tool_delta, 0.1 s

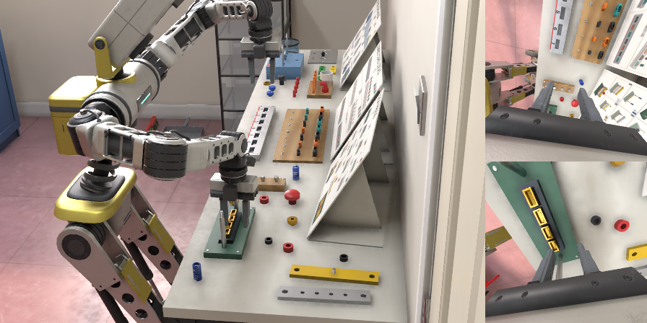R -66 915 1493, -1 100 -7, 97 0 -26, 42. L 22 698 1927, 0 100 0, 99 0 -17, 47. Base. Camera 986, -2 45 89, 100 5 0

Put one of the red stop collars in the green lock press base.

R491548496499522520500 L500500500 B500500500
